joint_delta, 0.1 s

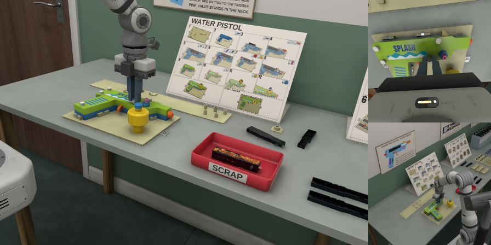R joints 14 17 118 0 45 -22, 487 -109 57, 0 0 -100, 13 -99 0, 12. Torso joints 384. Base. Camera -129 -692 397, 75 49 -44, 57 -82 8

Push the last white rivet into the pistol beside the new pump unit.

R500502501500498500488 B500500500
